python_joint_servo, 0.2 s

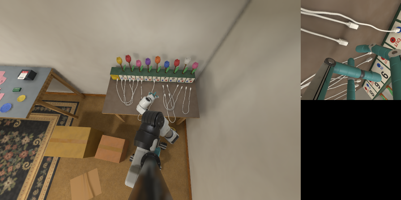R joints -30 -2 29 135 -27 -95 71, 105 -571 918, -12 -63 -77, -15 -75 64, 47, tips 0 54 154, 16 9 199, -15 9 199. Torso joints 489. Base. Head -72 66. Camera -11 -63 1991, 12 -38 -91, -95 -31 0
arm.servo_j([-0.530, -0.039, 0.498, 2.352, -0.464, -1.658, 1.237])
arm.gripper.move(0.047)
arm.move_thumb(0.000, 0.054, 0.154)
arm.move_index(0.016, 0.009, 0.199)
arm.move_middle(-0.015, 0.009, 0.199)
torso.move(0.489)
base.move(0.000, 0.000, 0.000)
head.move(-1.260, 1.151)

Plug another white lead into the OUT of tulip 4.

arm.servo_j([-0.532, -0.048, 0.498, 2.354, -0.473, -1.663, 1.244])
arm.move_thumb(0.000, 0.053, 0.154)
arm.move_middle(-0.016, 0.009, 0.199)
